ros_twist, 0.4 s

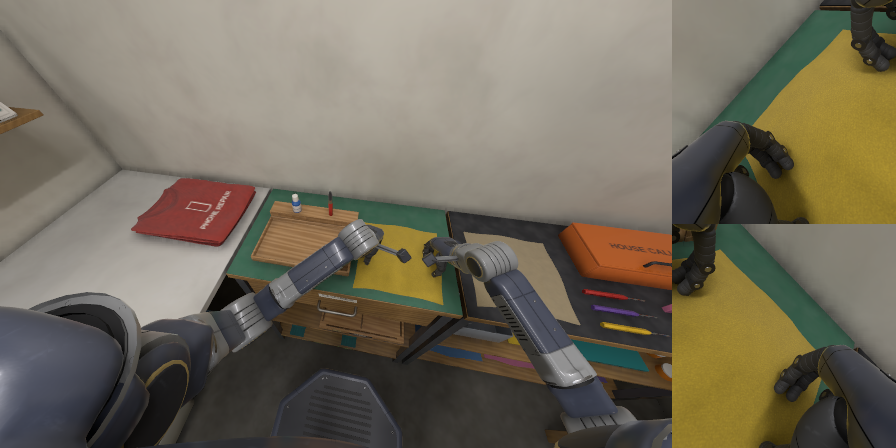R 498 -206 15, 1 0 -100, 98 20 1, 47, tips 15 14 124, 24 76 125, 6 76 125, -10 40 66, -21 39 59. L 501 -24 15, 1 0 -100, -97 25 -1, 47, tips 15 -14 124, 24 -76 126, 6 -75 125, -10 -40 66, -21 -39 60. Base. Camera 106 14 608, 63 12 -76, 18 -98 0

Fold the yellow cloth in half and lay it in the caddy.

right_twist: {linear: {x: 0.015, y: 0.001, z: -0.001}, angular: {x: 0.00, y: 0.00, z: 0.00}}
right_gripper: {position: 0.032}
right_thumb: {thumb_x: 0.000, thumb_y: -0.015, thumb_z: 0.001}
right_index: {index_x: 0.000, index_y: -0.012, index_z: 0.000}
right_middle: {middle_x: 0.000, middle_y: -0.011, middle_z: 0.000}
right_ring: {ring_x: 0.000, ring_y: 0.000, ring_z: 0.000}
right_little: {little_x: 0.000, little_y: 0.000, little_z: 0.000}
left_twist: {linear: {x: 0.015, y: 0.000, z: 0.000}, angular: {x: 0.00, y: 0.00, z: 0.00}}
left_gripper: {position: 0.030}
left_thumb: {thumb_x: 0.000, thumb_y: 0.014, thumb_z: 0.001}
left_index: {index_x: 0.001, index_y: 0.012, index_z: 0.000}
left_middle: {middle_x: 0.002, middle_y: 0.014, middle_z: 0.002}
left_ring: {ring_x: 0.000, ring_y: 0.000, ring_z: 0.000}
left_little: {little_x: 0.000, little_y: 0.000, little_z: 0.000}
cmd_vel: {linear: {x: 0.000, y: 0.000}, angular: {z: 0.000}}
